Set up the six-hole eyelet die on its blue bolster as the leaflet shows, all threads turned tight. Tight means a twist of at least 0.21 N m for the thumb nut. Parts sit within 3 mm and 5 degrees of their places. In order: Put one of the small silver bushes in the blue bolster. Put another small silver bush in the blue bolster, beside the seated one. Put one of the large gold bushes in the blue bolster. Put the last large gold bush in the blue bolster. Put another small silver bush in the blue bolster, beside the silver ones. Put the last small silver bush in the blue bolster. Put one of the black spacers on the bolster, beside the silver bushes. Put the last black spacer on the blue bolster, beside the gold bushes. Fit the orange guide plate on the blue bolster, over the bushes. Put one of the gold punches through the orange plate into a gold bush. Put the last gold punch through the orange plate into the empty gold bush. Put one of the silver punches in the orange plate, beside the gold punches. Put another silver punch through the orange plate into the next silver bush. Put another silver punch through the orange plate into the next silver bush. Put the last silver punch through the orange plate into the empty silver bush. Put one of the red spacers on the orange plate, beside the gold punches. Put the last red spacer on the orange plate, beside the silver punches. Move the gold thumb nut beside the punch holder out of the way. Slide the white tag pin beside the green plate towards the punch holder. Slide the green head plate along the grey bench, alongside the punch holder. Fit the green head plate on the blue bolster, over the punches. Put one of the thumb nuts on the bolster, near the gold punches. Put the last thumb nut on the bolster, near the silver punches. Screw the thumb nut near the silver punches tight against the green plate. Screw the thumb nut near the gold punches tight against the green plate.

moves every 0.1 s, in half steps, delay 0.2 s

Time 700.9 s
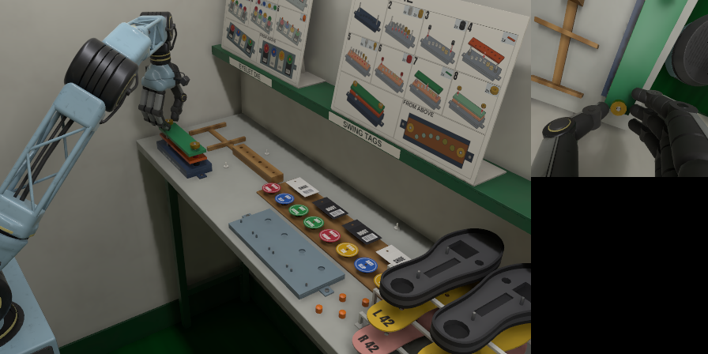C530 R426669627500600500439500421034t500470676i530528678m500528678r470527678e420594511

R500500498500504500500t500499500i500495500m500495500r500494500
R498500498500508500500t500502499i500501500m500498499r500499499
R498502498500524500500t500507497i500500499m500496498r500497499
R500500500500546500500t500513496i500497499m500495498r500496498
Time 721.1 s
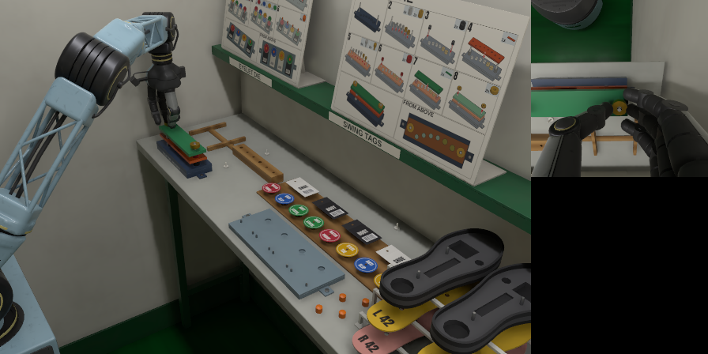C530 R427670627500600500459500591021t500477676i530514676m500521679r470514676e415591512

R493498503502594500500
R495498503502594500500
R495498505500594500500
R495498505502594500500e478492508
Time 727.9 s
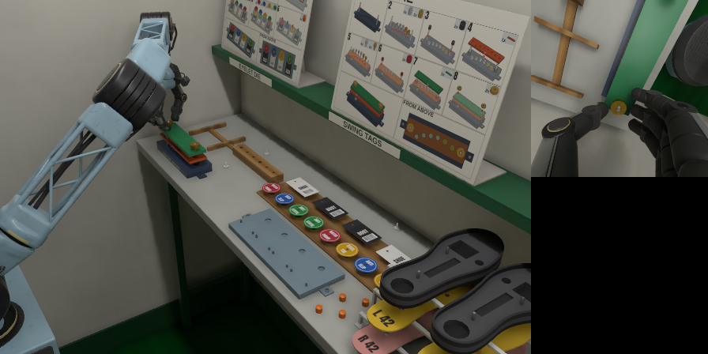C530 R426670626500600500439500420036t500469676i530528678m500528678r470528678e432605511

R500500500500502500500t500502500i500498500m500497500r500498500
R500500500500504500500t500506500i500495500m500494500r500494500
R500500500500504500500t500509500i500491500m500491500r500491500
R500498500500504500500t500511500i500490500m500489500r500489500
R500498500500504500500t500502500i500499500m500499500r500499500
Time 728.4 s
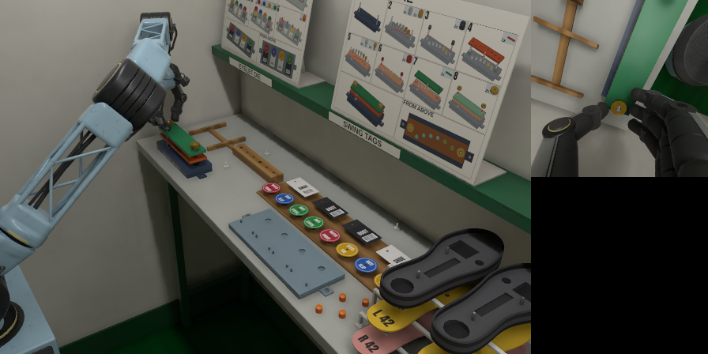C530 R426670627500600500438500421032t500471676i530526678m500526678r470526678e432605511

R500500498500508500500t500503498i500501499m500500499r500501499
R500500498500522500500t500506497i500501499m500498498r500501499
R500500500500540500500t500507497
R498498500500564500500t500508498i500497500m500495499r500497500e485486501
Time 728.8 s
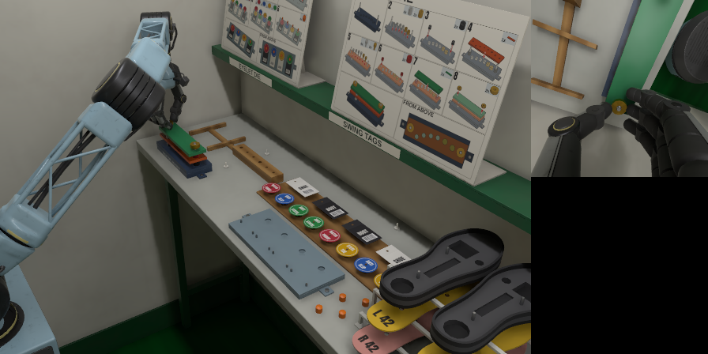C530 R426670627500600500435500424024t500475676i530520678m500522678r470520678e432604511

R498498500500584500500t500508498
R498498500500592500500
R498498500500594500500
R498498500500594500500
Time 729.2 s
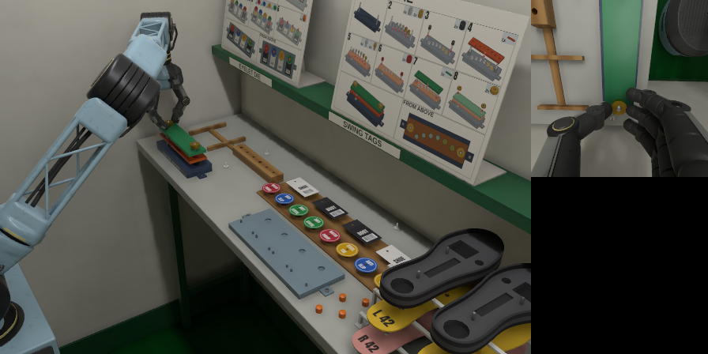C530 R426670627500600500410500456022t500476675i530518677m500521678r470518677e429602511

R498500500500594500500e473478501
R496498499500594500500t500509498i500499500m500494499r500499500
R496500499502596500500t500509497
R496498499502598500500m500494498
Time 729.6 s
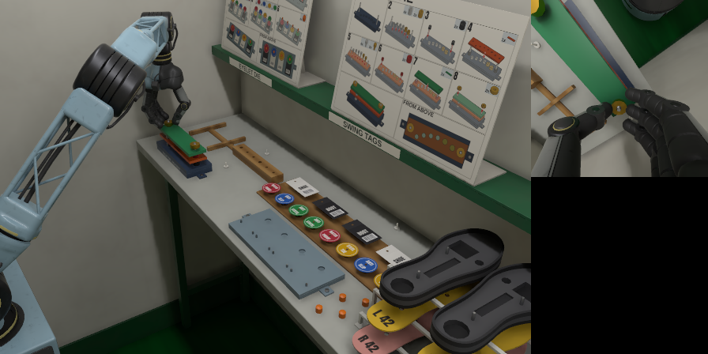C530 R427670627500600500401500512022t500476676i530517677m500521678r470517677e423597512

R496500499500600500500e473484504
R496500501500598500500
R496500501500598500500
R495498503502596500500
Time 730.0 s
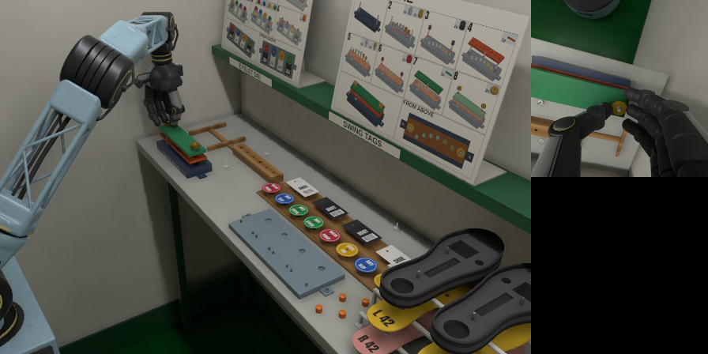C530 R427670627500600500437500578021t500477676i530517677m500521678r470516677e417593512

R495498503502594500500
R495498503502584500500
R497498504502566500500
R497500504502544500500
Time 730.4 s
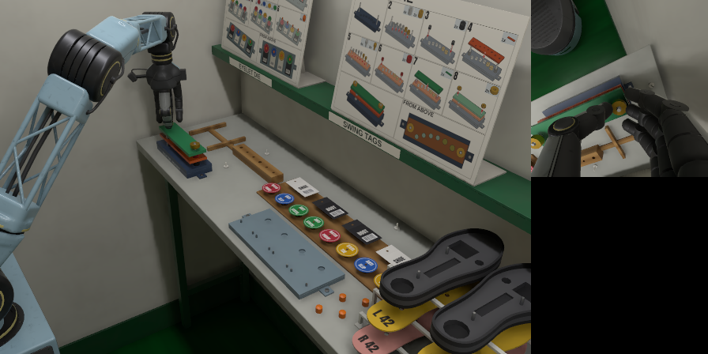C530 R427670627500600500499500600021t500476676i530517677m500521678r470516677e411589513

R497506504500524500500
R497510504500512500500
R497514504500508500500
R497514504502506500500m500495499
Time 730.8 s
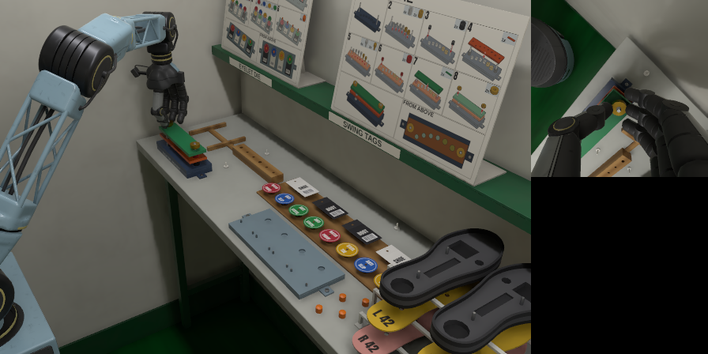C530 R427670627500600500532500595021t500477676i530517677m500520678r470516677e408588514

hold
hold
R499512506500502500500
R499512506500504500500t500514496i500497499m500491498r500497499e507506504
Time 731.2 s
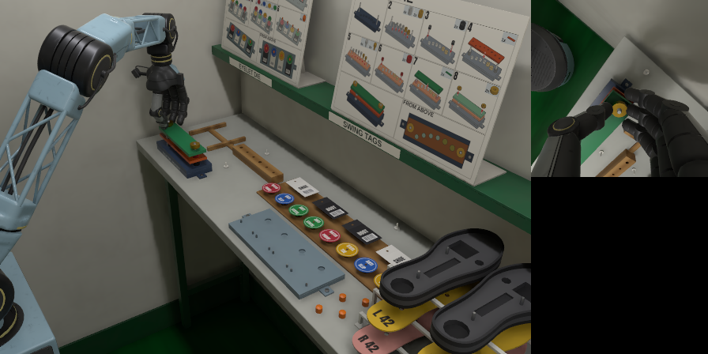C530 R427671627500600500537500593021t500477675i530517677m500521678r470516677e407588514

R499512506500504500500t500521492i500493497m500487496r500493497
R499512504500504500500t500522491i500493497r500493497
R499512506500504500500i500494498m500486496
R501512506500504500500i500497499
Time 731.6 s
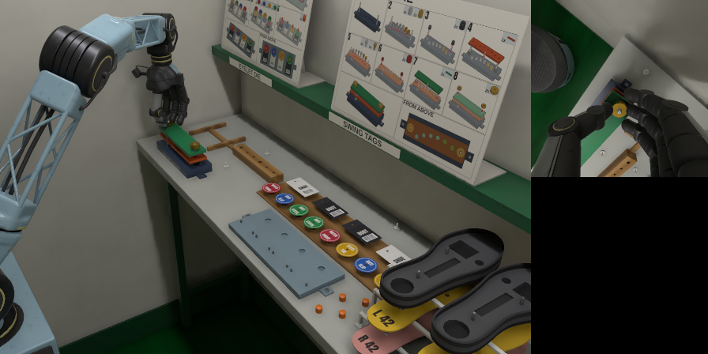C530 R427671627500600500539500592021t500477675i530514676m500521678r470514676e408588514

R501512506500504500500i500499500
R501512506500504500500m500485495
R501512506500504500500
R501512506500504500500
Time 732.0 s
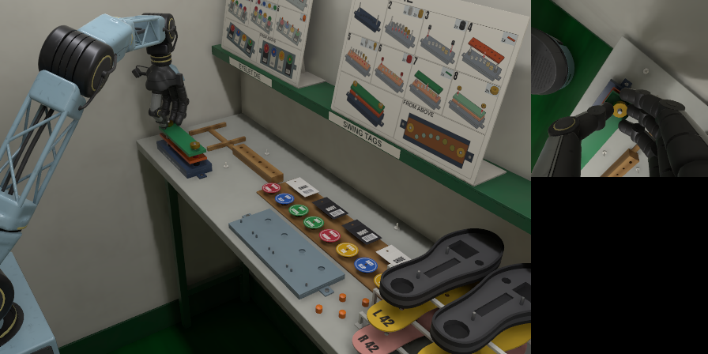C530 R427671626500600500541500591020t500478675i530509674m500521678r470509674e408588514

R501512506500504500500
R501512506500506500500
R501512506500522500500
R501512506500540500500
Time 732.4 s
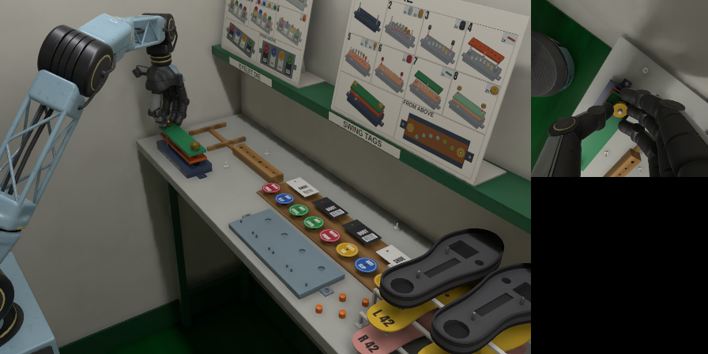C530 R427671626500600500544500590020t500478675i530509674m500521678r470509674e407588514

R501512506500552500500
R501512506500558500500
R503512505500560500500
R503512505500560500500
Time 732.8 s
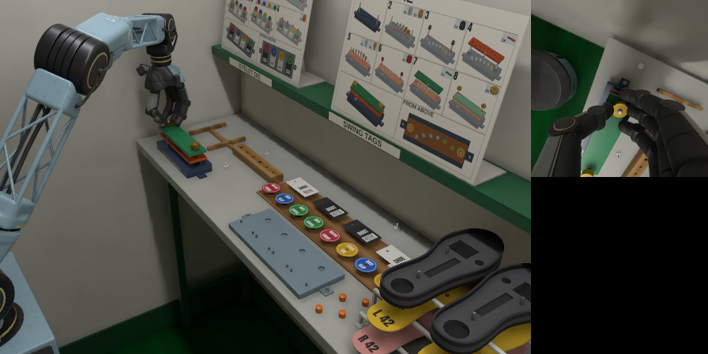C530 R427671626500600500563500577020t500479675i530509674m500522678r470509674e405587514

R503512505500560500500
R503512505500562500500
R503512505500562500500e491500504
R504512503500560500500
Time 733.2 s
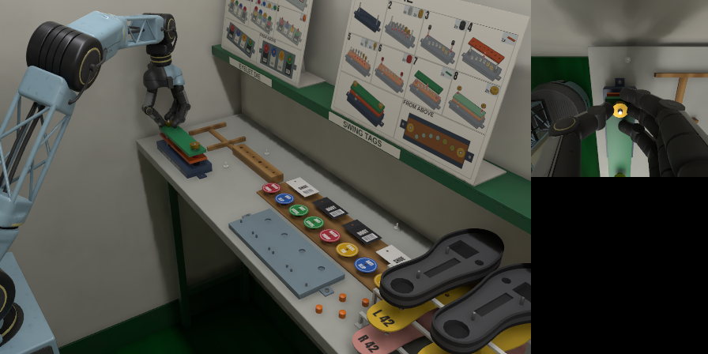C530 R426671627500600500589500545020t500479675i530509674m500522678r470509674e402586515

R504512503500560500500
R504512503500562500500t500519493m500483495
R506512501500562500500
R506512501500562502500
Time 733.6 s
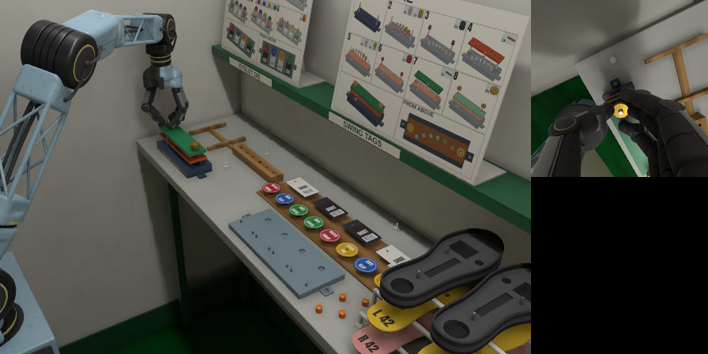C530 R426671627500600500600500505020t500480674i530509674m500523678r470509674e399585516

R504512501500562502500
R504512499500562500500
R505512497500556500500m500483496
R501512494500546502500
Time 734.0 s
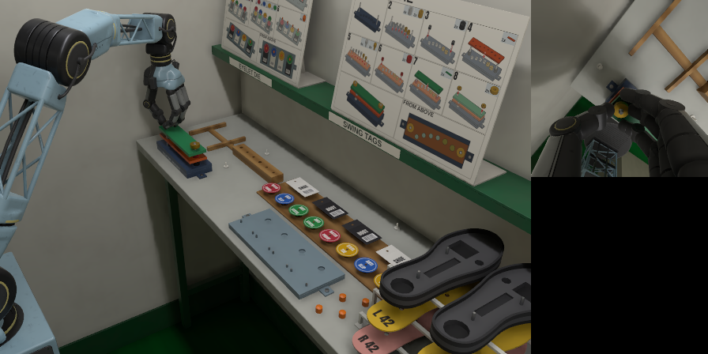C530 R426671627500600500593500464021t500480675i530509674m500524678r470509674e395584517

R500512492500530502500t500520491i500499500r500498500
hold
hold
hold
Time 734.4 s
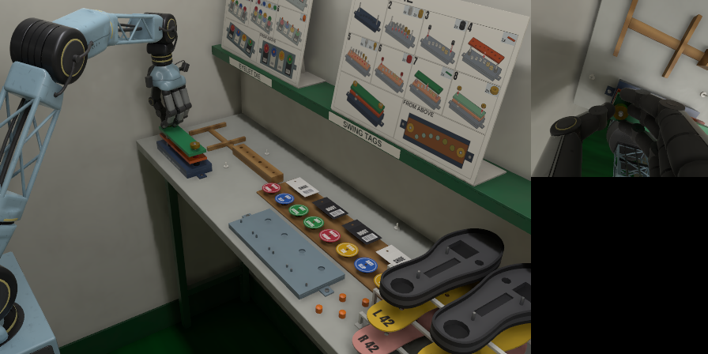C530 R427671628500600501578500437019t500481675i530509674m500523678r470509674e393584518

R498512491498518502500
R498512491498534502500
R498512491500544502500
R500512492500542502500
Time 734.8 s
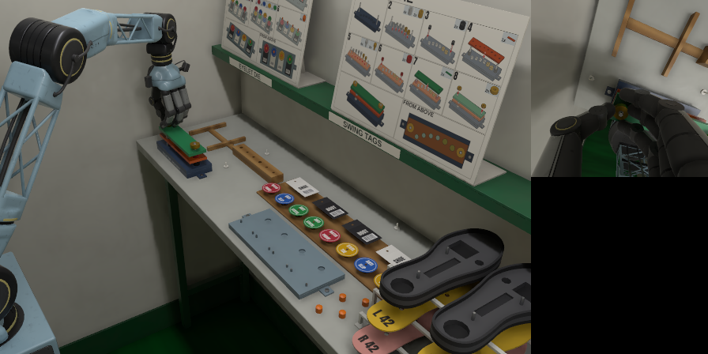C530 R427671628501600501575500434020t500481675i530508674m500523678r470508674e392584518

R499512494500528502500
hold
hold
R501508496t500515494m500487497e509502496
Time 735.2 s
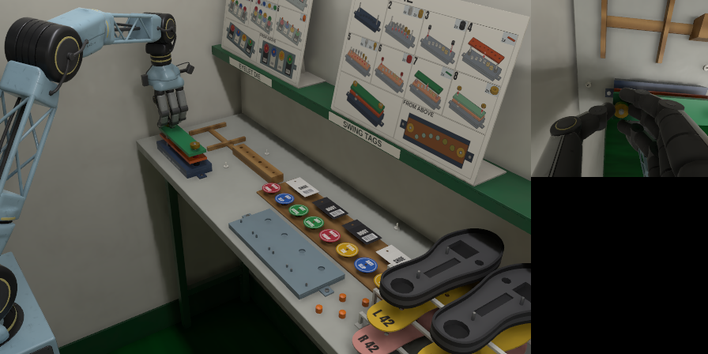C530 R427671628501600500556500417020t500481674i530508674m500524678r470508674e390583519

R500502498t500505498m500495499
R500502498t500499500m500499500
R500500500i500501500m500501500r500501500
R500498498t500499500i500502500r500502500
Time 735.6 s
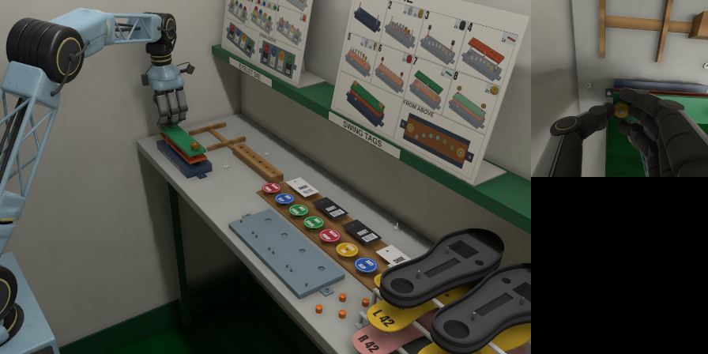C530 R427671627500600500555500417020t500481675i530508674m500524678r470508674e391584519

R500496500m500501500
Rt500497499i500504500m500502499r500504500
Rt500492500i500511502m500506499r500511502
Rt500491501i500515503m500507500r500516503
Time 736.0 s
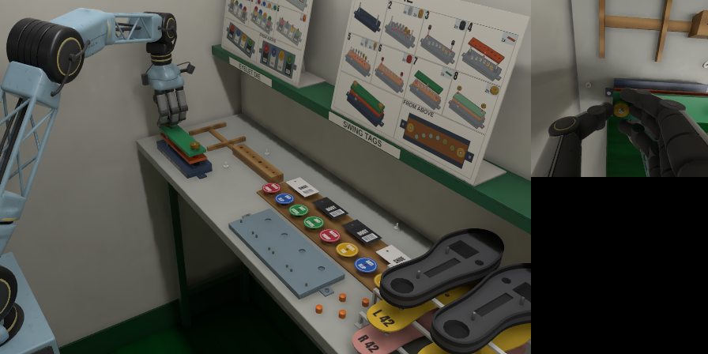C530 R427670627500600500555500416024t500478675i530510674m500526679r470509674e391584519

Ri500514503m500504500r500514503
Ri500509502m500501500r500510502
R500498500t500499500i500505501m500498500
R500484500m500497500
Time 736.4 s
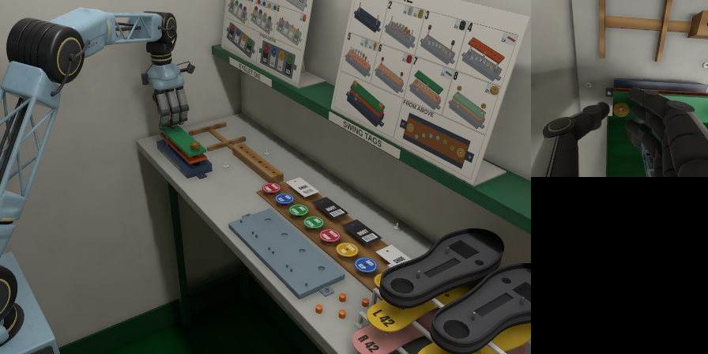C530 R427670627500600500555500416038t500471675i530524677m500532678r470524677e391584519

R501468496500496500500m500497500
R507464487500474500500
R515470477500448500500
R520484473500428500500m500499500
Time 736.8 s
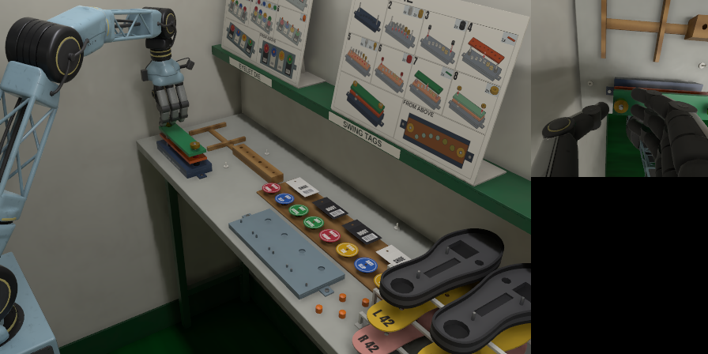C530 R427666627500600500557500418036t500470675i530527678m500529678r470527677e391583518

R517492475500416500500
R517498477500410500500
R517498475498410500500
R517498475498410500500e528496475
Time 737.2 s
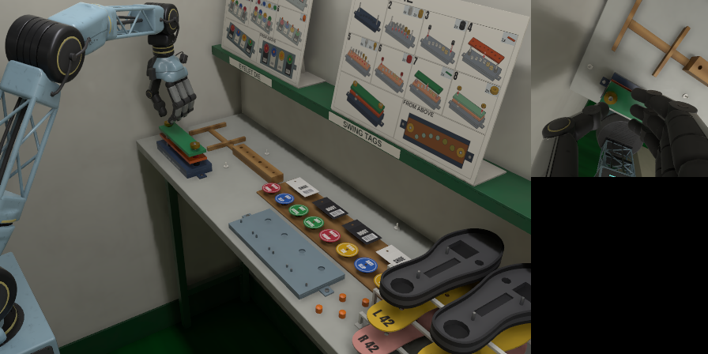C530 R430663622500600500590500457035t500470675i530527678m500528678r470527678e394581513

R516500475500410502500e530498474
R517502475500410502500e528498473
R516500475500410500500e524498474
R513498476498410500500
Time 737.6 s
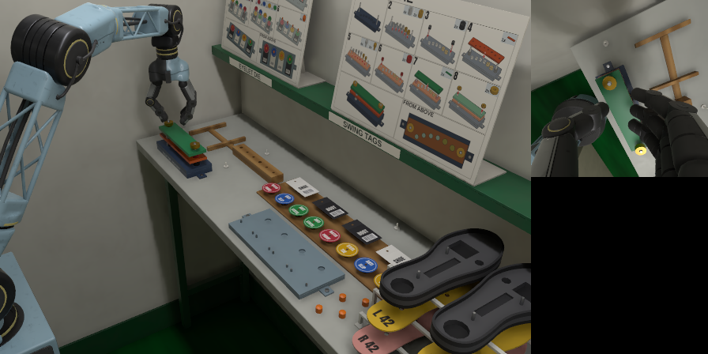C530 R434663617500600500598500520035t500470675i530527678m500528678r470527678e399580508

R516500475498410500500
R517500475500410500500
R516500475500410500500
R516500475498410500500
